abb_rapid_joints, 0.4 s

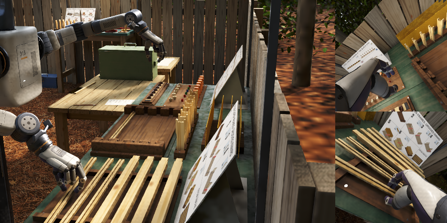R joints 89 96 -118 128 -148 40 -117, 422 -399 19, 7 0 -100, 100 -4 7, 28, tips 15 25 124, 24 68 125, 6 68 125, -10 40 66, -21 39 60. L joints 109 85 -94 98 86 -68 12, 528 492 243, 0 0 -100, -100 3 0, 29, tips 15 -25 124, 24 -69 125, 6 -69 125, -10 -40 66, -21 -39 60. Torso joints 677. Base. Camera 858 -1440 603, -13 94 -30, 99 14 0
T_ROB_R: MoveAbsJ [89.4,95.7,-118.0,127.7,-147.6,40.1,-117.4], vmax, fine, tool0;
T_ROB_R: g_MoveTo 27.7;
T_ROB_R: Set_thumb [14.7,25.5,124.0];
T_ROB_R: Set_index [23.8,67.9,125.2];
T_ROB_R: Set_middle [6.3,68.3,125.3];
T_ROB_R: Set_ring [-9.7,40.0,66.0];
T_ROB_R: Set_little [-21.0,38.7,59.9];
T_ROB_L: MoveAbsJ [109.0,84.8,-94.2,97.8,86.3,-68.0,11.9], vmax, fine, tool0;
T_ROB_L: g_MoveTo 28.9;
T_ROB_L: Set_thumb [15.0,-24.8,124.0];
T_ROB_L: Set_index [23.5,-68.8,125.3];
T_ROB_L: Set_middle [5.8,-68.6,124.9];
T_ROB_L: Set_ring [-9.7,-40.4,66.3];
T_ROB_L: Set_little [-21.3,-38.9,59.9];
Set_torso [677.4];
Set_base [0.0,0.0,0.0];

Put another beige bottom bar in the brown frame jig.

T_ROB_R: MoveAbsJ [89.3,95.5,-118.1,127.5,-147.7,39.9,-117.2], vmax, fine, tool0;
T_ROB_R: g_MoveTo 17.9;
T_ROB_R: Set_thumb [14.7,29.4,124.0];
T_ROB_R: Set_index [23.8,62.1,125.2];
T_ROB_R: Set_middle [6.3,61.3,125.4];
T_ROB_R: Set_ring [-9.8,39.9,65.8];
T_ROB_R: Set_little [-21.2,38.8,59.5];
T_ROB_L: Set_thumb [15.2,-24.7,124.0];
T_ROB_L: Set_index [23.3,-68.9,125.0];
T_ROB_L: Set_middle [5.8,-68.7,124.9];
T_ROB_L: Set_ring [-9.8,-40.4,66.3];
T_ROB_L: Set_little [-21.1,-39.0,60.0];
Set_base [-0.1,0.0,0.0];
